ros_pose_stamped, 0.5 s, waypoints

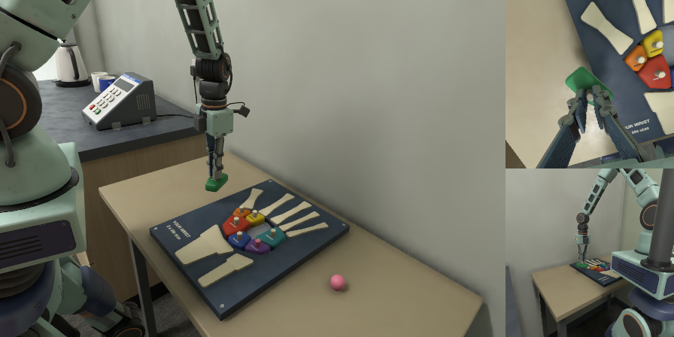R 416 169 114, 0 0 -100, 13 -99 0, 12. Base. Camera 152 -527 516, 43 77 -47, 89 -46 5
pose: {position: {x: 0.4158, y: 0.1691, z: 0.1138}, orientation: {x: -0.998, y: -0.068, z: -0.002, w: 0.002}}
gripper: {position: 0.0117}
base: {forward: 0.0000, left: 0.0000, turn_left: 0.000}

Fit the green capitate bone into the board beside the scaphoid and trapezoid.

pose: {position: {x: 0.4608, y: 0.0152, z: 0.1105}, orientation: {x: -0.984, y: 0.176, z: -0.004, w: -0.003}}
gripper: {position: 0.0070}
base: {forward: -0.0001, left: -0.0001, turn_left: 0.000}
